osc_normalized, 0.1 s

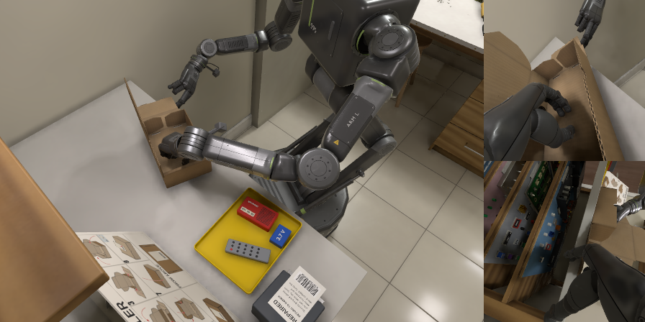R 506 -242 801, 86 -8 -50, 10 100 0, 96, tips 15 -12 123, 24 106 124, 6 107 125, -10 40 66, -21 39 60. L 545 88 849, 7 -5 -100, -36 93 -7, 23, tips 15 -28 124, 24 -66 126, 6 -65 125, -10 -40 66, -21 -39 59. Base. Camera 572 712 1664, -20 -55 -81, -94 33 1

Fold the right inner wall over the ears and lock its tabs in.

[0.008, -0.002, 0.039, 0.000, -0.002, 0.027, -1.00, 0.000, 0.000, 0.000, 0.000, 0.000, 0.000, 0.000, 0.000, 0.000, 0.000, 0.000, 0.000, 0.000, 0.000, 0.000, 0.000, 0.000, 0.000, 0.000, 0.000, 0.000, 0.52, 0.000, 0.000, 0.000, 0.000, 0.000, 0.000, 0.000, 0.000, 0.000, 0.000, 0.000, 0.000, 0.000, 0.000, 0.000, 0.000, 0.000, 0.000]
